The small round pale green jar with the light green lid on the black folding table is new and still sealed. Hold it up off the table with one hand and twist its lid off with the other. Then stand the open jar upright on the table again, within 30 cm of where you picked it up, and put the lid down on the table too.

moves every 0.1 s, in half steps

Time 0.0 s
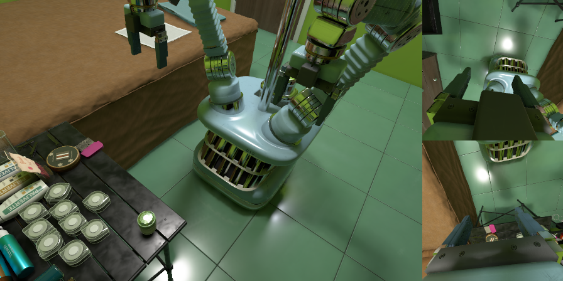C546 R464587412500600500579500438094e490551484 L556586362500600500421500562094e617550409

R501498502 L501498502
R501498502500504500500 L496500498498502501500
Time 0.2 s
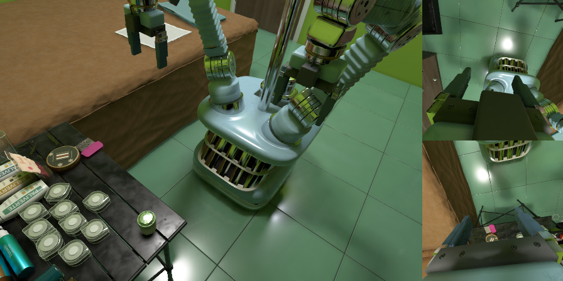C546 R464587412500600500579500438094e490551484 L556586362500600500421500562094e617550409

R501496502500508500497 L487506494494504506495
R501496502500518500500 L472516487489508512500
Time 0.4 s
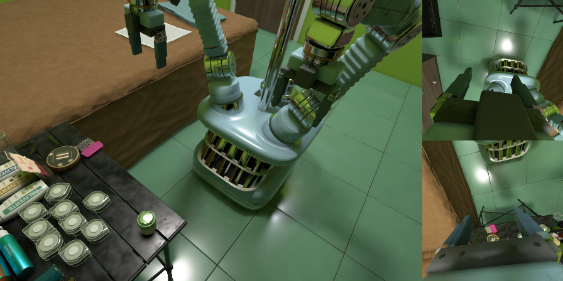C546 R464587412500600500576500435091e490551484 L554587361498600498422500563089e617550409

R501498502500530500500 L454528478483512521500
R500498500500540500500 L444534470479514526500
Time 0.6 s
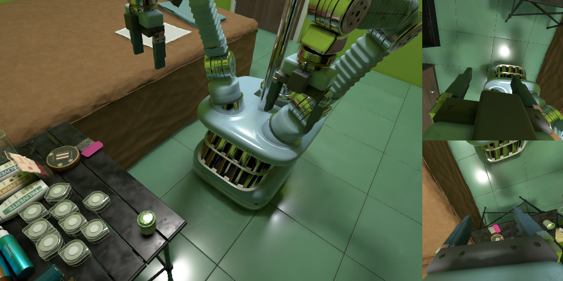C546 R464587412500600500568500426091e490551484 L549590359490599492426498567089e618550410

R500498500500548500495 L440536468478514529495
R501496502500552500500 L440536470477516527500
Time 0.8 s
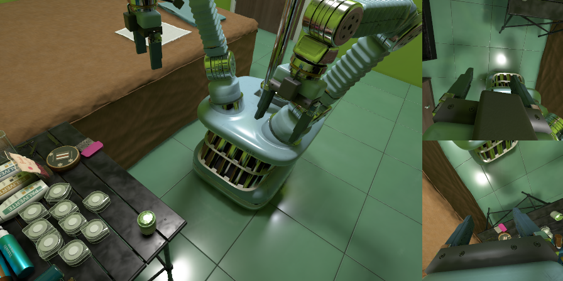C546 R464587412500600500553500415086e490551484 L543594355480597485429496571084e619550411

R501498502500552500497 L440536470477516527500
R501496502500552500500 L440534470477516527500
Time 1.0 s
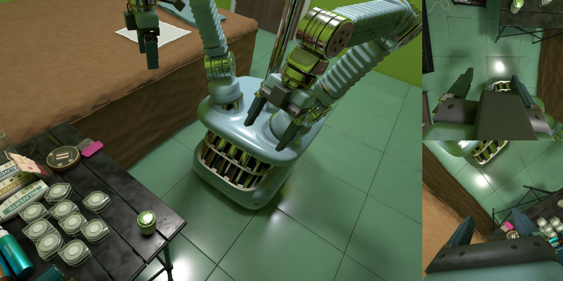C546 R464587412500600500537500407083e490551484 L537599352470593479434496575084e619550411

R501498502500552500500 L440534470477516530495
R499498503500552500500 L440534470477514530500
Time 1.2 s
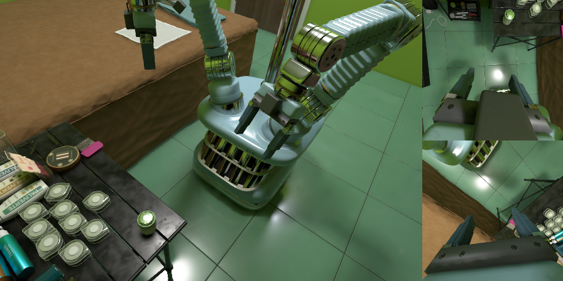C546 R464587412500600500518500402083e491551484 L530602349460588474439496579079e619550411

R501498502498554501495 L440534470477514530500
R500496500498552501500 L440534470475512528500
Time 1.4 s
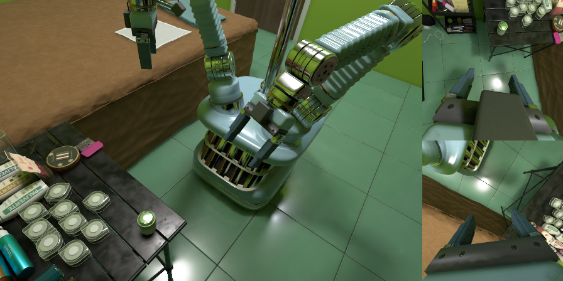C546 R464587412500600500499500400078e491551484 L524606346450581469443496582079e619550410

R501496502500552500497 L440534470477512530495
R501498502500552500500 L437534470477510530500
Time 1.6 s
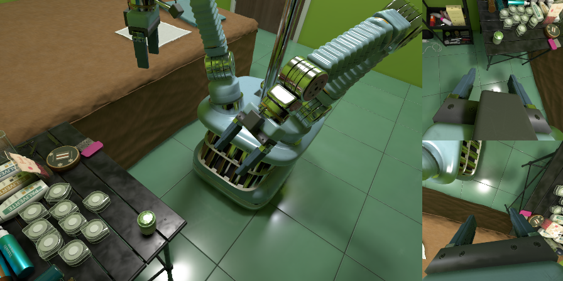C546 R464587412500600500481500402075e491551484 L518610343441573465447497585074e617550409

R501498502500554500500 L437534467478510532500
R500496500500554500500 L436534468478508532500
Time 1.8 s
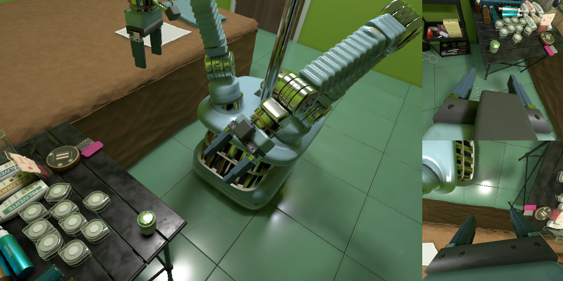C546 R464587412500600500462500407075e491551484 L511614339432563462450498587074e614550406

R500496500500554500495 L437536467478504532495
R501498502500552500500 L437536467478502532500
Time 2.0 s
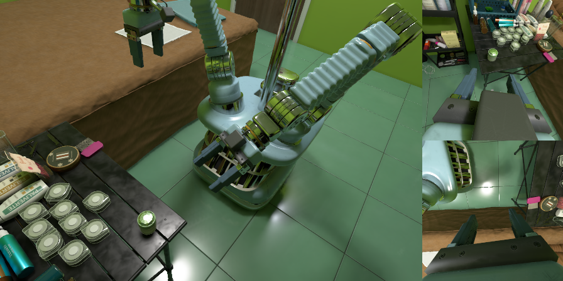C546 R464587412500600500445500416070e492550484 L504618336426553459451500587069e610551401

R501498502500552500497 L439536466479498533500
R501498502500552500500 L439534469480498535500e454540415
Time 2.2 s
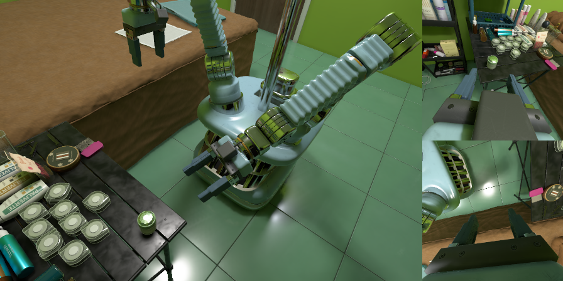C546 R464587412500600500431500428067e492550484 L498622333421541455451500587069e606554393

R501496502500552500500 L438534471480498535495e449550412
R501496502500550500500 L446530473482496531500
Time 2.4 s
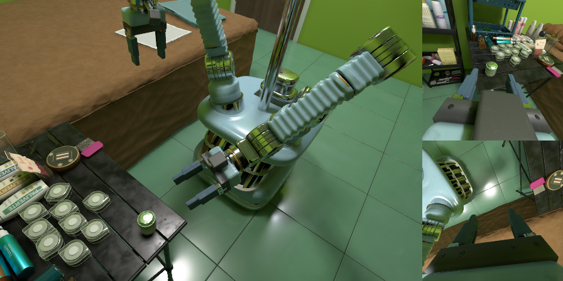C546 R464587412500600500419500442067e492550484 L492625329417528452450500587064e601559384

R500496500500544500495 L455524479484496527500
R501498502500534500500 L468516485489498519500
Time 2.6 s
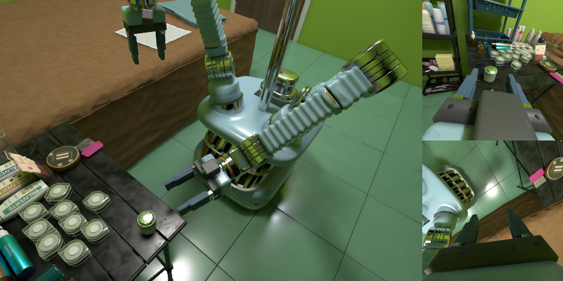C546 R464587412500600500411500455062e492550484 L488628327416519450449500586064e596564378

R501498502500522500500 L481510489493500512500
R501496502500512500500 L489502495496500508500
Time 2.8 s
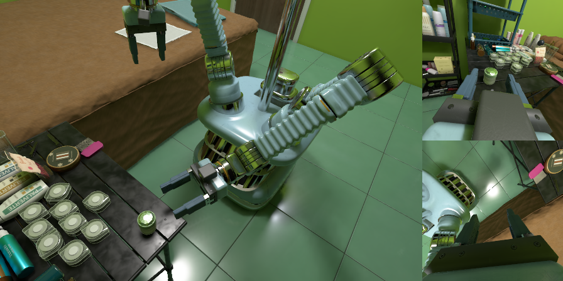C546 R464587412500600500408500461062e493550484 L486629326415515450449500586064e594567375

L496500498498500504497
R501498502 L500498500500500500497
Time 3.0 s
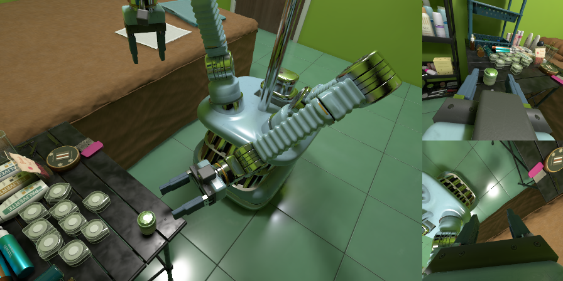C546 R464587412500600500407500462062e493550483 L486629326415514449449500586061e593568374

hold
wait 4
R501496502 L501494502
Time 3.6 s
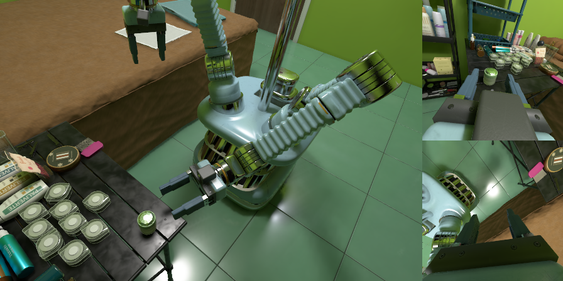C546 R464587412500600500408500462062e493550484 L486629326415514449449500586061e593568374

R501494502
hold
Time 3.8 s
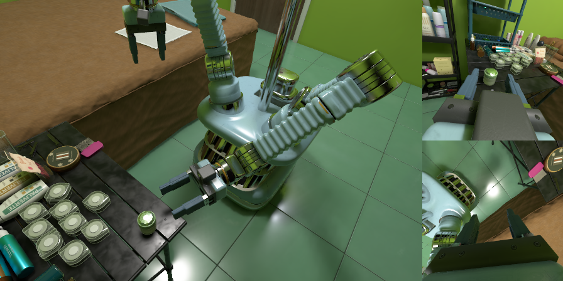C546 R464587412500600500408500462062e493550484 L486629326415514449449500586061e593567374

hold
R501498502 L500498500
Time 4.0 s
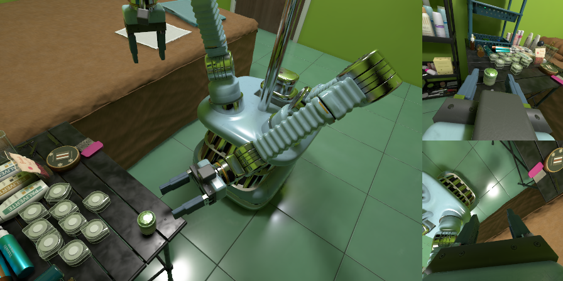C546 R464587412500600500408500462062e493550483 L486629326415514449449500586061e593567374

L492504496
L482514490
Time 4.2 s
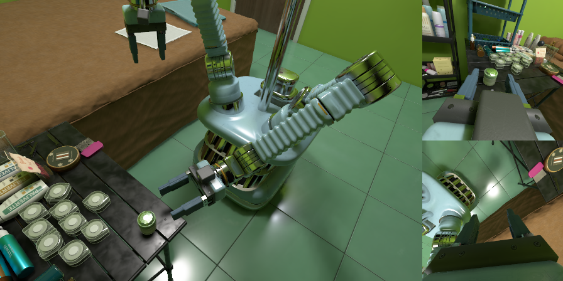C546 R464587412500600500408500462062e493550484 L485630326415514450449500586061e593568373

L469528482
L463536477
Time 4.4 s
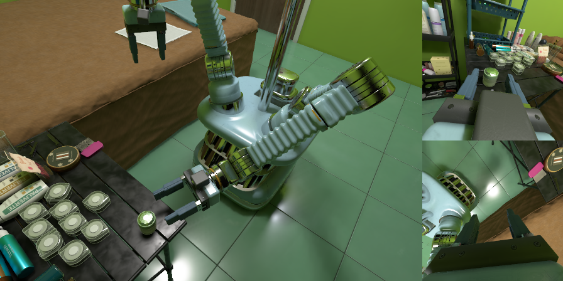C546 R464587412500600500408500462062e493550484 L481633323415514450449500586061e590571371

L462538475
L467532479499500503500
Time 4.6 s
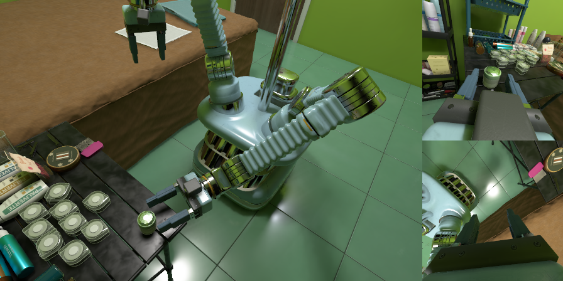C546 R464587412500600500408500462062e493550484 L477638321415514449449500586061e586575368

L473528484
L481522489
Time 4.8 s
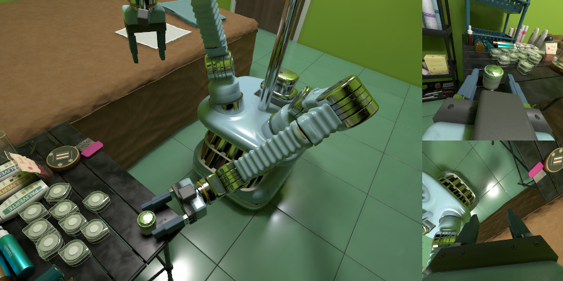C546 R464587412500600500408500462062e493550484 L474641319415513450449500586061e583579365

L488514493
L495508496
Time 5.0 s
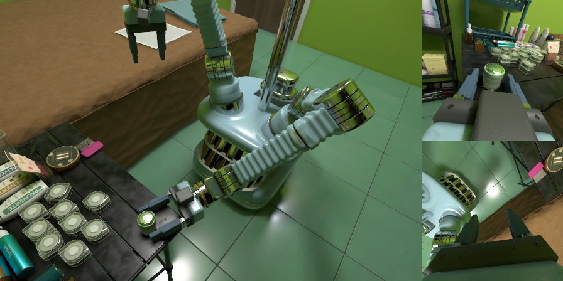C546 R464587412500600500408500462062e493550484 L473642318415513450449500586061e581580364

hold
L500500500
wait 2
L500500500502500499460
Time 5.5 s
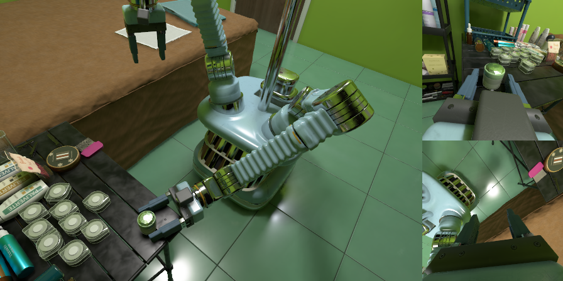C546 R464587412500600500408500462062e493550484 L473642318415513449449500586061e581581364

L500500500502500499460
L500500500500500500460
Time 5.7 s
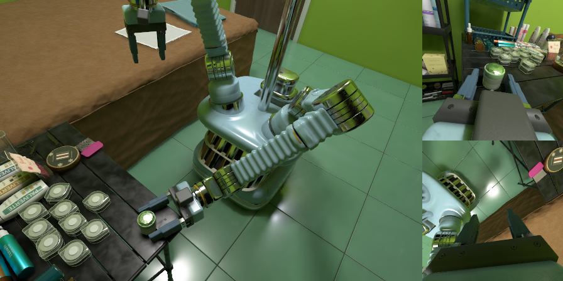C546 R464587412500600500408500462062e493550484 L473642318415513449449500586061e581581364

hold
hold
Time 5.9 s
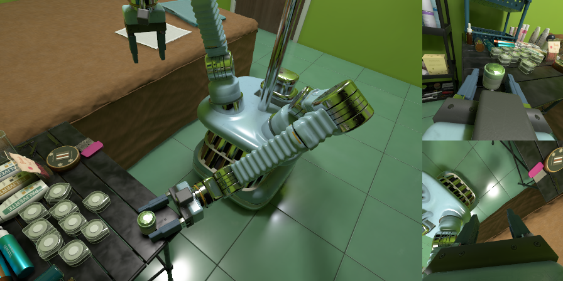C546 R464587412500600500408500462062e493550484 L473642318415513449449500586061e581581364

hold
L502500496500498500460
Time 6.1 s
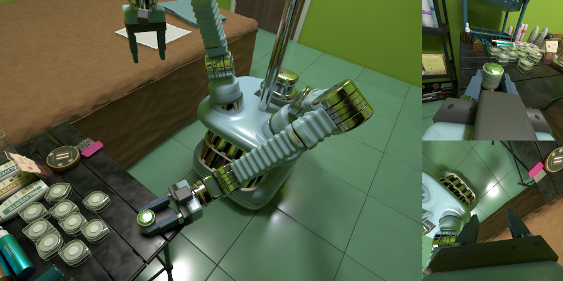C546 R464587412500600500408500462062e493550484 L472642320414513451450500587038e580581364

L506500487500496500461
hold
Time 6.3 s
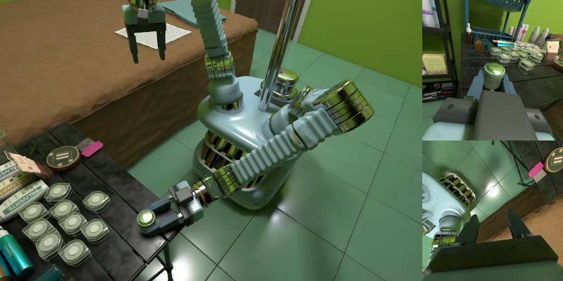C546 R464587412500600500408500462062e493550483 L473642319415513450449500586038e581581364

hold
L502500499
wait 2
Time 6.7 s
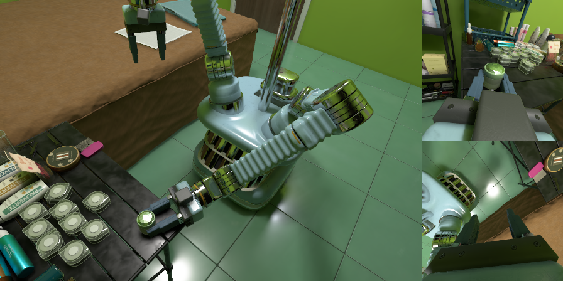C546 R464587412500600500408500462062e493550484 L473642319415513449449500586038e580581364

R503502491 L501488502
R508506476 L503472508
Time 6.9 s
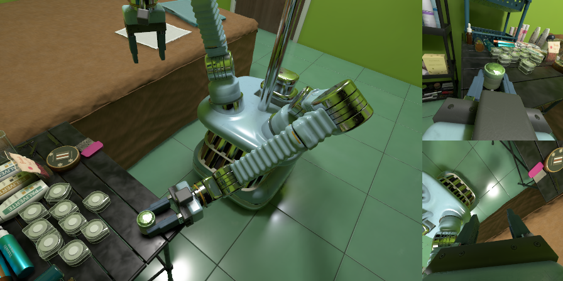C546 R464587412500600500408500462062e493550483 L473642319415513449449500586038e581581364

R517514450 L504448528
R523520432 L505434552
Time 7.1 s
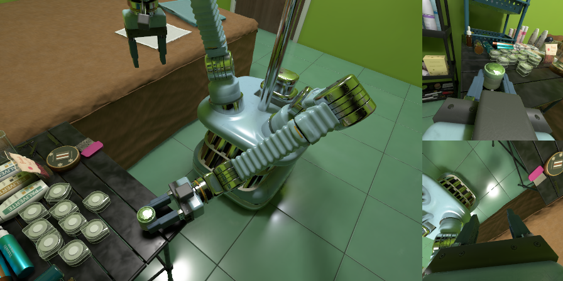C546 R466589407500600500408501462062e493551479 L474638321415513449449500586038e582577367

R526528423 L505444573
R527528420 L507462587502502499500
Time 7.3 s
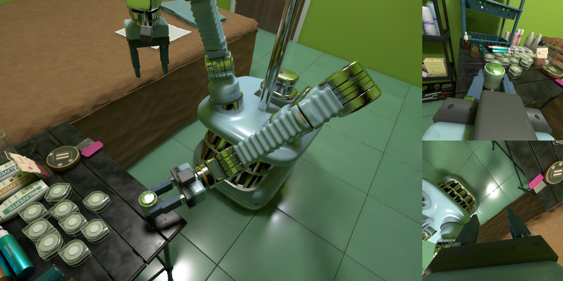C546 R468592399500600501408501462062e493552472 L474632328415513449449500586038e583572371

R525528419 L508476595
R524528420498500501500 L507482598
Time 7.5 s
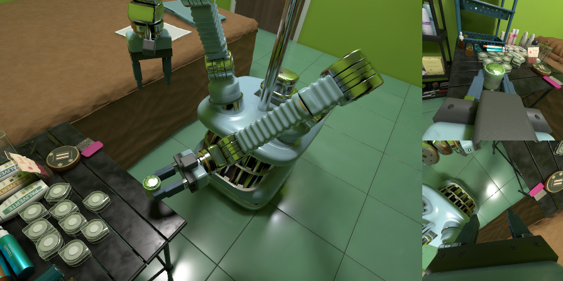C546 R471595391500600501408501462062e494555465 L475629337415514450449499586038e584567376

R525532419 L507488601
R526534420 L507490598499502498500
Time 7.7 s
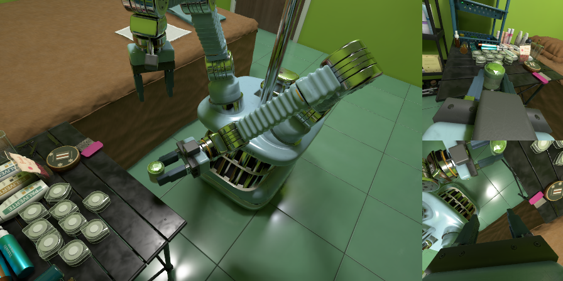C546 R473598382500600501408500462062e495558457 L476628347415514450449499586038e584564379

R524538427 L507492584
R521542431 L505492569
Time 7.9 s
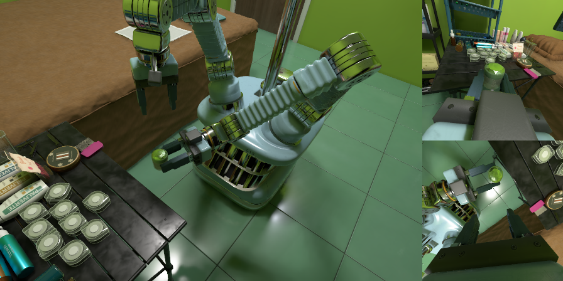C546 R476602374500600501408500462062e496562449 L477628356414515450450500587038e583562383

R516542444 L503494544
R512540461 L502494528
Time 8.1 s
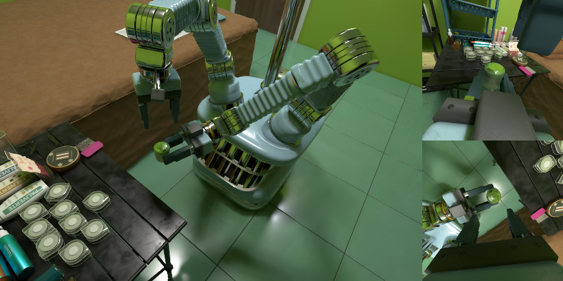C546 R477607368500600501408500462062e497565443 L477627361414515450450500586038e582561384

R507528478 L502496513
R506516487
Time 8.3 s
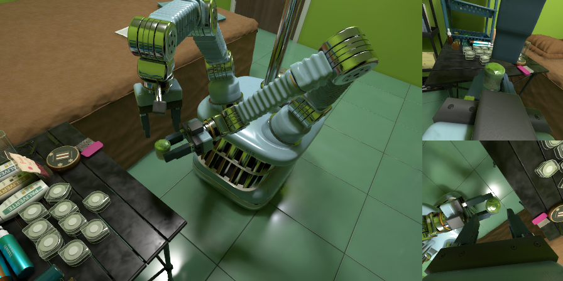C546 R478611365500600500408500462062e497567441 L477627363414515450450500587038e582561385

hold
R502500499
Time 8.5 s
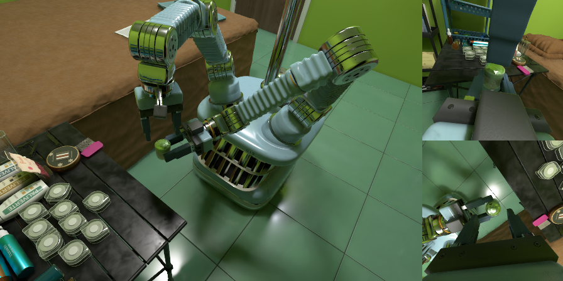C546 R479612364500600500408500462062e497567441 L477627363414515450450500587038e582561385

hold
hold
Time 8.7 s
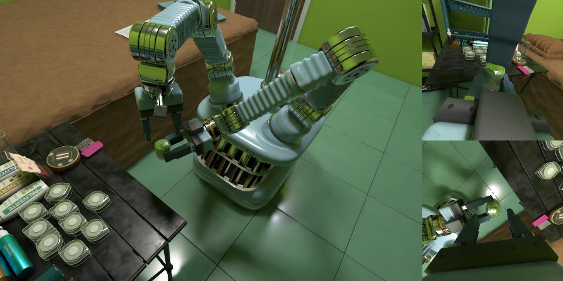C546 R479612364500600500408500462062e497567441 L477627363414515450450500587038e582561385

R498506501500500500497
R498516501500500500495
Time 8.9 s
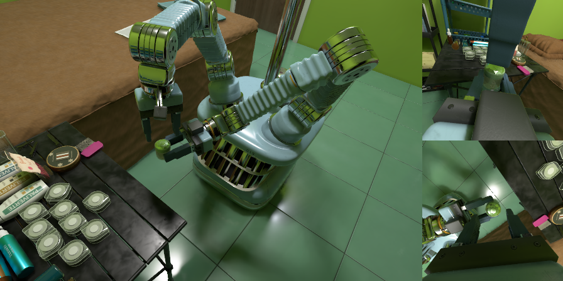C546 R478613364500600500408500462057e497567441 L477627363414515450450500587038e582561385

R500526500
R500532500
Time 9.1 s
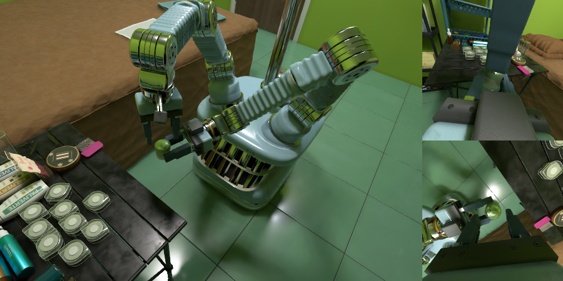C546 R479616364500600500408500462057e497567441 L477627363414515450450500587038e582561385

R500532500
R500526500498502501495
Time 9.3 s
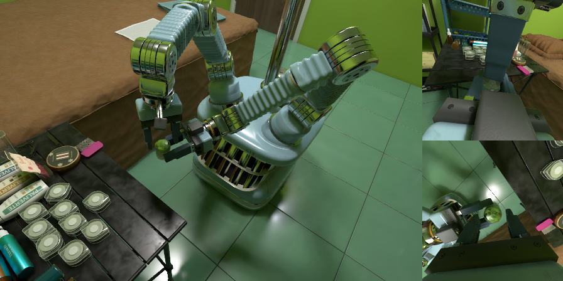C546 R478620364500600500407500462052e497567441 L477627363414515450450500587038e582561385

R502514499
R500506500500500500500
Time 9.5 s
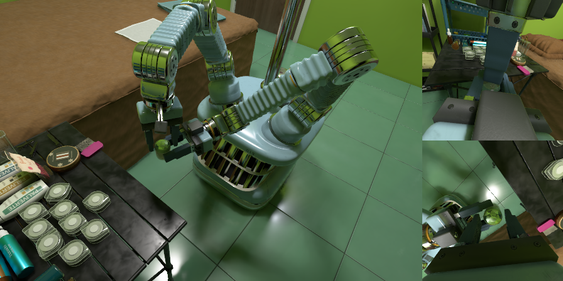C546 R478621364500600500407500463052e497567442 L477627363414515450450500587038e582561385

R500502500
hold
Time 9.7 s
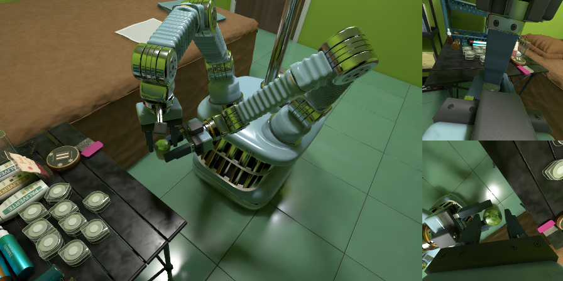C546 R478622364500600500407500462052e496567441 L477627363414515450450500587038e582561385

hold
R501496502500500500460
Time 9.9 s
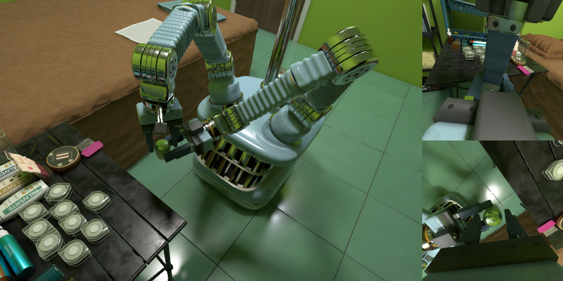C546 R478622364500600500407500462051e496567441 L477627363414515450450500587038e582561385

R501496502500500500460
R501496502500500500460
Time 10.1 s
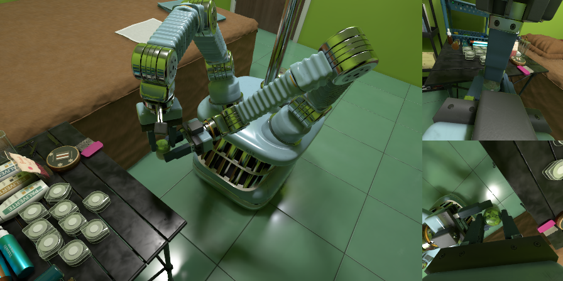C546 R478622364500600500407500462039e497567441 L477627363414514450450500587038e582561385

R501498502500500500490
R501498502500500500490
R501496502500500500490
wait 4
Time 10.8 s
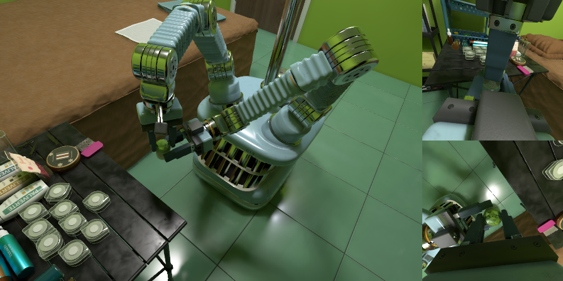C546 R478622364500600500407500462039e497567441 L477627363414514450450500587038e582561385

R501498502500490500500
R501498502500478500500
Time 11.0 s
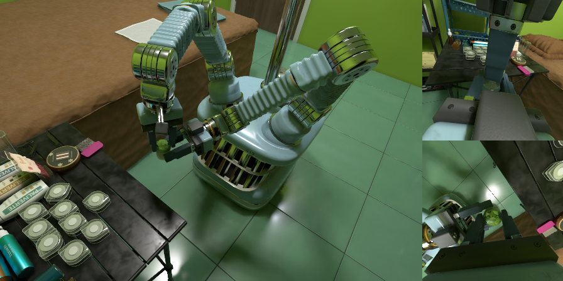C546 R479622363500600500408500460039e497567441 L477627363415514449449500586038e582561385

R499498503500462500500
R499496503500450500500
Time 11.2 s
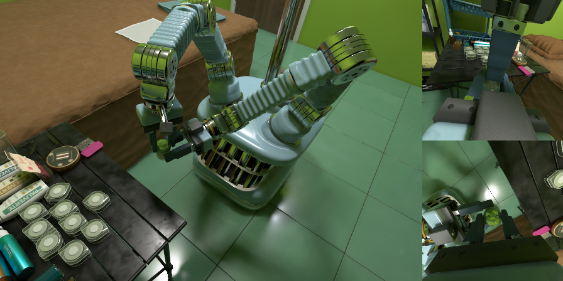C546 R478622364500600500415500448039e496567442 L477627363415515449448500586038e582561385

R501496502500452500500
R501496502500460500500
